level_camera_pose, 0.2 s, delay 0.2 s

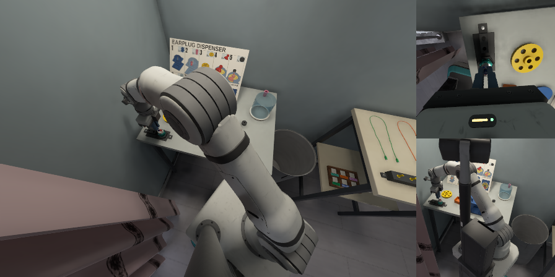R -255 571 376, 0 100 1, 27 -1 96, 8. Camera 656, 0 88 48, 100 0 0
R436643344500600501527499596008

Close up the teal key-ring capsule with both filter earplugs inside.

R437644344500600501527499596007
